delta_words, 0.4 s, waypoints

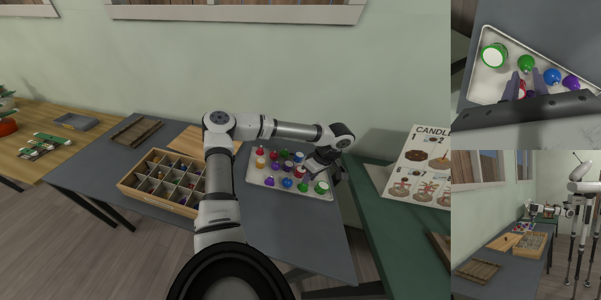R 339 512 356, -1 100 0, -90 -1 -44, 26. Base. Camera 583, 0 70 72, 100 0 0

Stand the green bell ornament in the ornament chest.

R down 13 tipaway 0 close 3 B500500500
